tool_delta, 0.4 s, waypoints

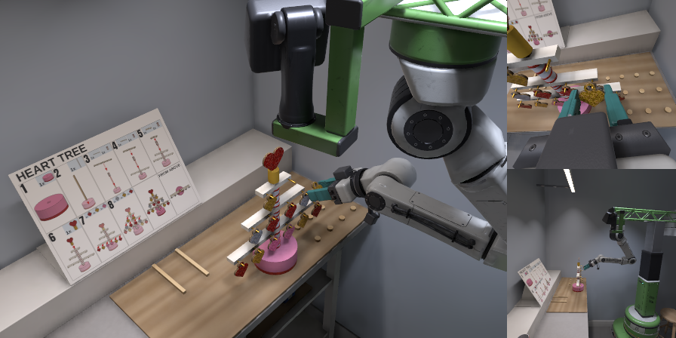R 136 737 931, -67 53 52, 63 4 78, 43. Base. Camera 962, -3 58 81, 100 4 0

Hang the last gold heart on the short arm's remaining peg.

R513456488500535496494
